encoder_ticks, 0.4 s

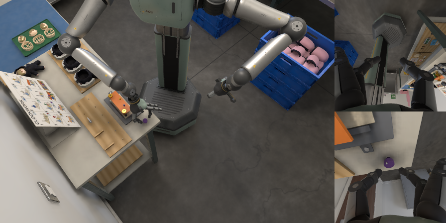R joints 67 29 -104 99 -42 -25 7, 485 -17 847, 21 33 -92, -77 64 5, 38, tips 0 -28 145, 23 101 131, 0 27 147, -23 103 129. L joints 76 82 -103 123 -68 8 -90, 278 327 945, -25 -32 -91, 79 -61 -1, 44, tips 0 31 144, 23 -101 131, 0 -30 146, -23 -102 129. Torso joints 855. Base. Camera 1008 266 2175, -41 -12 -91, -24 97 -1
2812,2382,862,3171,1569,1762,2129,38,0,-28,145,23,101,131,0,27,147,-23,103,129,2911,2986,876,3452,1275,2134,1029,44,0,31,144,23,-101,131,0,-30,146,-23,-102,129,855,0,0,2048

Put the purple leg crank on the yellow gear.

2812,2383,861,3173,1570,1759,2129,38,0,-29,145,23,103,129,0,27,147,-23,102,129,2911,2988,876,3452,1276,2135,1027,44,0,31,144,23,-103,129,0,-29,146,-23,-102,129,855,0,0,2048
